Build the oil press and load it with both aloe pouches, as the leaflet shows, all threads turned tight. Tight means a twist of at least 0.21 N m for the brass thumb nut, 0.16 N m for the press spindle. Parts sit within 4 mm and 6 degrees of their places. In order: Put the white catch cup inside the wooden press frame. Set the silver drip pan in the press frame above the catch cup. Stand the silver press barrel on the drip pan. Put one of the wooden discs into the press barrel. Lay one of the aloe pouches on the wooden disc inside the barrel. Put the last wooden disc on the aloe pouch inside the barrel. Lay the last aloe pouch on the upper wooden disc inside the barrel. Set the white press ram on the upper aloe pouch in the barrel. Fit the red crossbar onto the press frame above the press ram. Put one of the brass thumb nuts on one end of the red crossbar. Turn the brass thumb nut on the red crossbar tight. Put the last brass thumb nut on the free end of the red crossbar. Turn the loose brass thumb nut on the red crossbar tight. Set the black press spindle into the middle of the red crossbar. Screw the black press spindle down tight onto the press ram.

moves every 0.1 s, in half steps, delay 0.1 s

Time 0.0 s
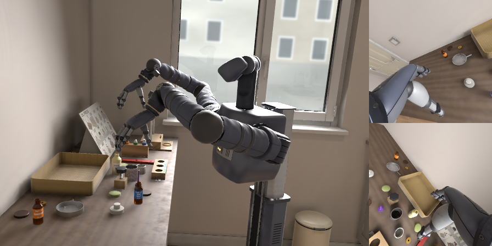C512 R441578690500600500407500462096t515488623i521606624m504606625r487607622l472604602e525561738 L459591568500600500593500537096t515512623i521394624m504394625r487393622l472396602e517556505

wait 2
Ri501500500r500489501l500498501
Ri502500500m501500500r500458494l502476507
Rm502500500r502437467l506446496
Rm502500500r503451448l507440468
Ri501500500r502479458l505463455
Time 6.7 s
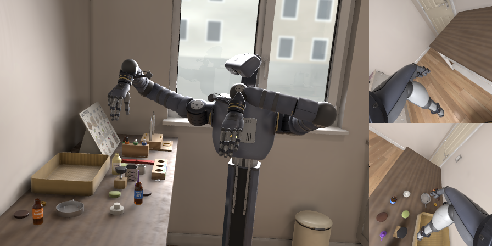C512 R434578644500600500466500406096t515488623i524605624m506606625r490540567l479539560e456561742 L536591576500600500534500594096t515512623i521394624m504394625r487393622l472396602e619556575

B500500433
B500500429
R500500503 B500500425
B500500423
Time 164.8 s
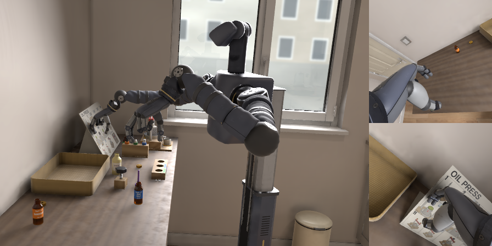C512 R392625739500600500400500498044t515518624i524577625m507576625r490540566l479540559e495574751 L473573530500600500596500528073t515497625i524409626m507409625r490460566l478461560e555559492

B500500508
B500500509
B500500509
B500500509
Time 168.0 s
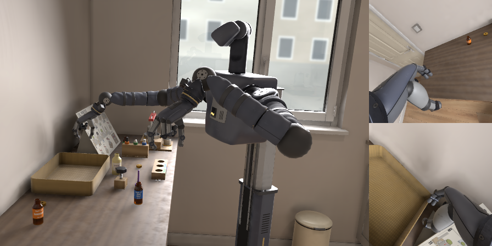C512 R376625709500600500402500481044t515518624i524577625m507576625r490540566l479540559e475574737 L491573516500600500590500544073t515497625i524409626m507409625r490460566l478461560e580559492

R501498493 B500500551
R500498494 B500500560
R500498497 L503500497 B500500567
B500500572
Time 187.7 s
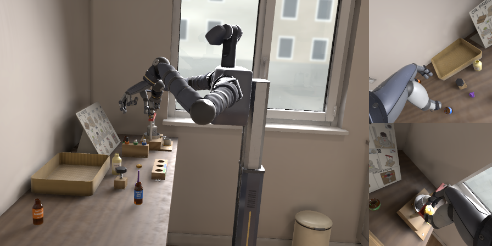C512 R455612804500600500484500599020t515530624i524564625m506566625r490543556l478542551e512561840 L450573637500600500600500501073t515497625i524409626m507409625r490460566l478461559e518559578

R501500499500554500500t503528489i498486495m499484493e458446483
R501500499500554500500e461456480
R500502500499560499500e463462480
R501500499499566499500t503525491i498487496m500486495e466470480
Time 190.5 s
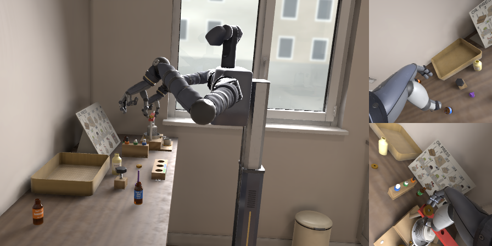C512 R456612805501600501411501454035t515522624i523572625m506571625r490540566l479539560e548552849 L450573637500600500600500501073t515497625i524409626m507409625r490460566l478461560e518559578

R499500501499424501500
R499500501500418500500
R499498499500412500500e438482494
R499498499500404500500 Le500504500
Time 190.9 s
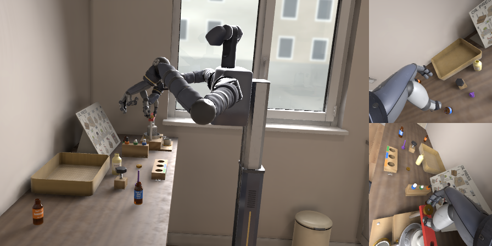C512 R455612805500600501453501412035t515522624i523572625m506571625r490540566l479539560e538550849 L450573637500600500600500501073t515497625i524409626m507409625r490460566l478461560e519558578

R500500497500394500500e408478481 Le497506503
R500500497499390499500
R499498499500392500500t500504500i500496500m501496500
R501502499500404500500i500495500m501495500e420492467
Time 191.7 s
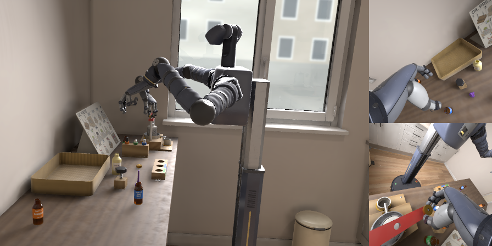C512 R455612804500600499563499422024t515527624i524566626m507564625r490540566l479539560e510546839 L450573637500600500600500501073t515497625i524409626m507409625r490460566l478461560e518559579

Rt500505499i500496499m500498499
R501502501500506500500t501517495i499490497m499493496r500500497l500500498
R501502501501530501500t503527490i498485495m499488494
R501500501501560501500t503525491r500500497l501500497
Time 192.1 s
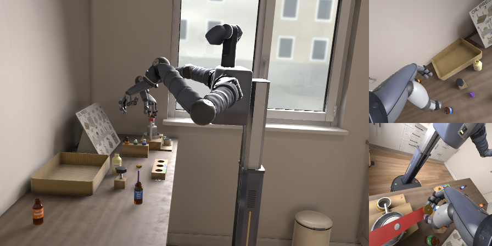C512 R455612804500600500555500416020t514529624i524565625m506563624r490540564l479539558e512546841 L450573637501600500600499501073t515497625i524409626m507409625r490460566l478461560e518559579

R501500501500586500500t504525491i498485495m500488495r500500497e571500529
R501500501500604500500t505528490i498484495m500487495r500500497l501501497
R503500500500612500500t505529489r500500497
R503500500499610501500i497484495r500500497l500500498
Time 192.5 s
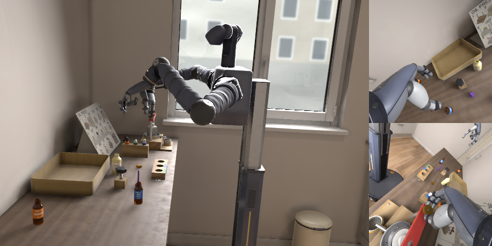C512 R455612805501600501485501401019t513529624i525564625m507563625r490540561l479540555e530547847 L450573637501600500600499501073t515497625i524409626m507409625r490460566l478461560e518560579

R503500500499600501500t507529488m499486494r500500497l500500498
R503500500500588500500
R501500499500582500500
R503500497501578501500r499501498l500501499
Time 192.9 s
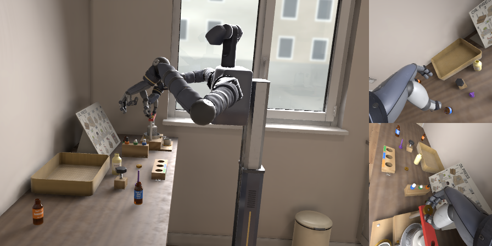C512 R455612805501600500425501434019t514529624i525564625m506562625r491540558l479540553e545551849 L450573637500600500600500501073t515497625i524409626m507409625r490460566l478461560e518560579

R503500497501576501500
R503500497500574500500
R501500496500574500500t507529488r500502499l500501499
R501502496501574501500
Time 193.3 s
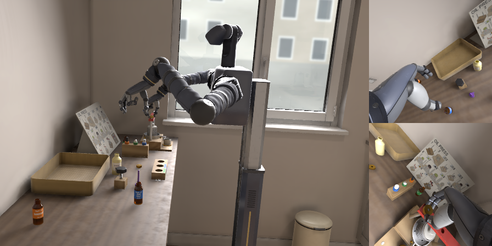C512 R456612805500600500401500484019t514529624i525564625m506562625r490541557l478541552e548551849 L450573637500600500600500501073t515497625i524409626m507409625r490460566l478461560e518560579

R501500496503578500500
R501500496501588499500
R499502496501596499500i496483494e411482489 Le500498500
R499502496501602499500
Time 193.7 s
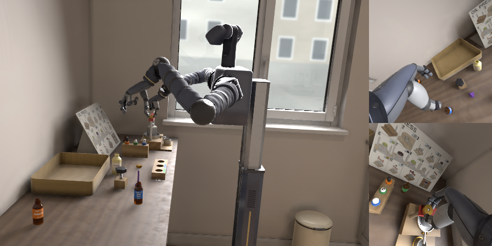C512 R456612805500600499412501547019t515529624i524565626m506562625r490542556l478542551e536549848 L450573637500600500600500501073t515497625i524409626m507409625r490460566l478461560e518559579

R499500496501608499500e379474468
R497500497501612499500
R497500497501614499500
R497500497501612499500e407492454
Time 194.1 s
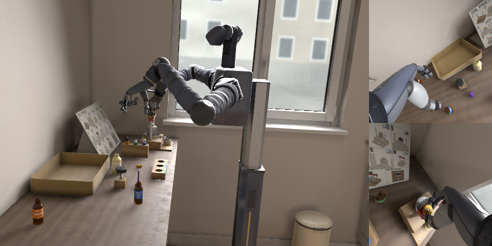C512 R456612805499600499475501597019t515529624i523565625m506562625r490542556l478542551e513546841 L450573637500600500600500501073t515497625i524409626m507409625r490460566l478461560e518560579

R496500499503608497500
R496502499503596497500e439484459
R497500500501576499500t504523492i499487496m500491496e459472470 Le499504499
R497500500500544500500t501508498i500495499m500497499
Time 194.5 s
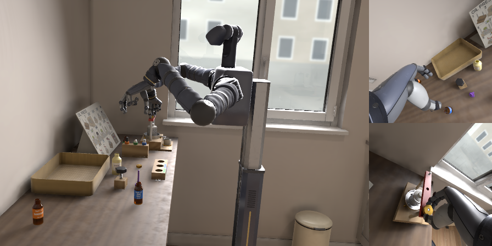C512 R456612804500600500544500590020t516529624i523565626m506562625r490542556l478542551e500542833 L451573637500600500600500501073t515497625i524409626m507409625r490460566l478461560e518560579

Rt500499500i500501500m500501500
Rt501498500i499502500m500501500
Rt501497500i499503500m500503500
R497500500t501497500i499504500m500504500
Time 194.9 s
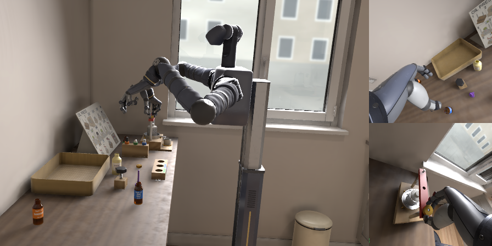C512 R456612804500600500550500587025t515526624i523567626m506564625r490542556l478542551e499542832 L451573637500600500600500501073t515497625i524409626m507409625r490460566l478461559e518559578

Rt500495500i500505500m500508500r500500503l501498502
Rt500496500i501503500r500499504l501497503
R500500500500496500500t500498500m500504500r500500505l500498505
R500500500500470500500r500500504
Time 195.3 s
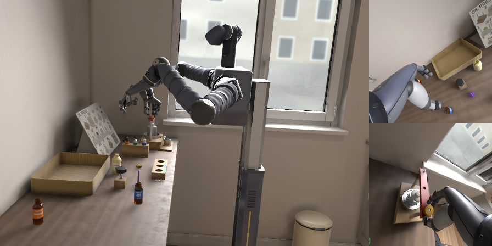C512 R456612804500600500549500587035t515522624i523572626m506572625r490542560l479539554e499542832 L450573637500600500600500501073t515497625i524409626m507409625r490460566l478461560e518559578

R501500501500440500500r500500503l500500502e521488513
R501498501500416500500l501500502
R501498501500400500500r500500502
R500498503500394500500l500500502e573504543
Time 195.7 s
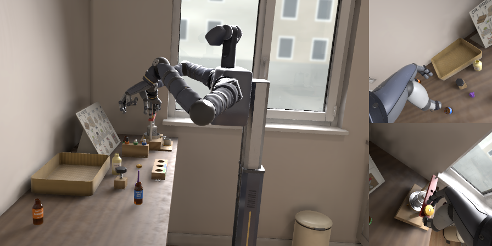C512 R456612804500600500492500600035t515521624i524572626m506572625r490542563l479539558e507541838 L450573637500600500600500501073t515497625i524409626m507409625r490460566l478461560e518560579

R500500503500392500500l500500502
R500500500500390500500r500499501
R500500500500392500500
R500500500499398501500r500499501
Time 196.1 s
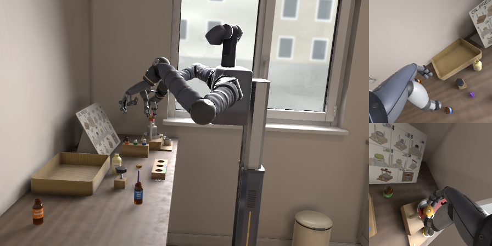C512 R455612805501600500421501562035t515521624i524572626m506572625r490541565l479539559e529545847 L450573637500600500600500501073t515497625i524409626m507409625r490460566l478461560e518559578

R500500503499402501500r500499501
R500498503499410501500
R499500501499418501500
R499502501499422501500
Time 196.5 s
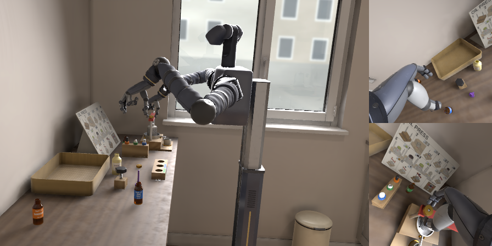C512 R456612805501600501400501498035t515521624i524572626m506572625r490540566l479539559e546551849 L450573637500600500600500501073t515497625i524409626m507409625r490460566l478461560e518559578

R499500501499424501500
R499500501500426500500
R499498501500428500500
R499500501500424500500
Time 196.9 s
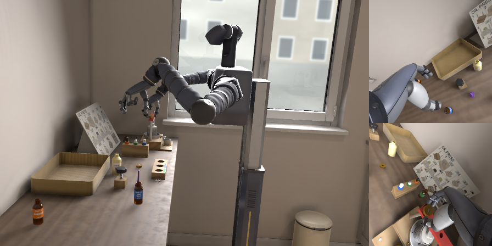C512 R455612805500600501416501445035t515521624i524572626m506572625r490540566l479539559e547551849 L450573637500600500600500501073t515497625i524409626m507409625r490460566l478461559e518559578

R500500500499420501500
R499500499499414501500
R499500499500404500500
R500500497500396500500e407474480
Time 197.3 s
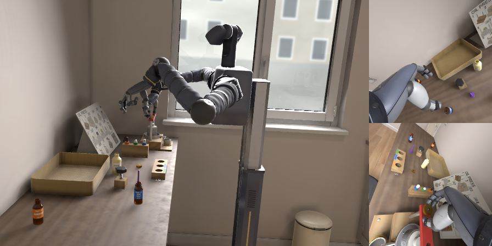C512 R455612805500600500467500406035t515521624i524572626m506572625r490540566l479539559e535548848 L450573637500600500600500501073t515497625i524409626m507409625r490460566l478461559e518559578

R500498497500392500500
R499496499500394500500t500504500i500494499m500496500
R500500497500408500500e417486467
R500500500500432500500t500504500i500495500m500496500
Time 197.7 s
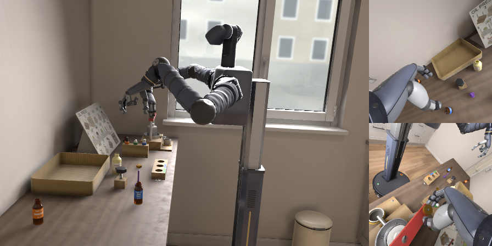C512 R455612804499600499542500409029t515524624i524568625m506569625r490540566l479539559e515544842 L450573637500600500600500501073t515497625i524409626m507409625r490460566l478461559e518559578

R501500501500464500500t500503500i500501500m500496500
Rt500503500m500496500
Rt500503500m500496500
Rt499500500i500499500m500499500
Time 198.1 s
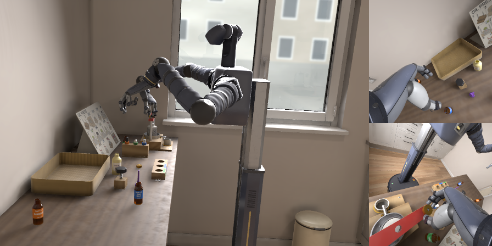C512 R455612805500600499555500417025t515527624i524569625m506566625r490540566l479539559e511544840 L450573637500600500600500501073t515497625i524409626m507409625r490460566l478461560e519559578

Rt501511497i499493498m500494497r500500498l500500499
Rt502522493i499488497m500489495r500500497l501500497
R501500501501522499500t503528490i498486496m499486494r500500497
R501500501500550500500t502519494i499491498m500491497r500500497l501501497
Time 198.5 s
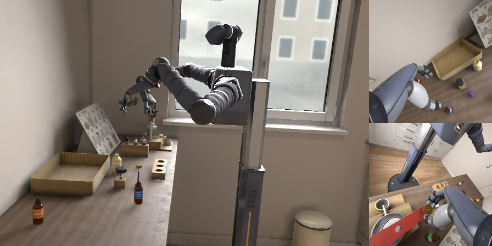C512 R455612805500600500550500413021t515529624i524567625m506564624r490540563l479539557e513544841 L450573637501600500600499501073t515497625i524409626m507409625r490460566l478461560e519559578

R501500501500578500500i498491498r500500497
R503500500500598500500i498490497r500500497l500500498
R503500500500606500500t504522492i498488496m500491496r500500497l500500498
R503500500500608500500t505525491i498487496m499489495l500500498
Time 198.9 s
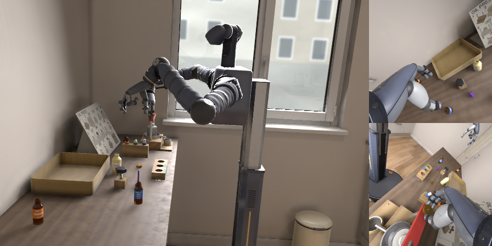C512 R455612805500600500484500401020t513530623i524566625m506563624r490540560l479539554e530547847 L450573637500600500600500501073t515497625i524409626m507409625r490460566l478461559e518559578

R503500500501602501500t506527490i498487496m499488495r500501497l500501498
R503500497500590503500l500501498
R503500497499582501500i498486496
R503500497500578500500r499501499l500501499
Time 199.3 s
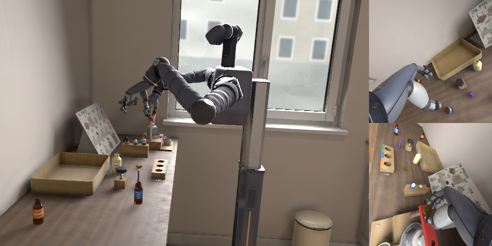C512 R456612805500600500424500435020t513530624i524566625m506563624r491541557l479541552e545551849 L450573637500600500600500501073t515497625i524409626m507409625r490460566l478461560e518559578

R501500496500574500500e527510499
R501500496500572500500
R500500497500574500500t507527489r500502499
R499502496501578499500
